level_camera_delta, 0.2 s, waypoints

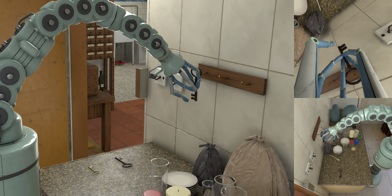R 195 379 1516, 61 69 39, 53 -72 45, 41, tips 0 -53 192, 6 -2 191, 8 11 190, -8 11 190, -6 -2 191. Camera 1654, 1 27 96, 100 -3 0

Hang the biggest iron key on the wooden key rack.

R526506518500499501484t500500500i500500500m491488494r509488494l499500500
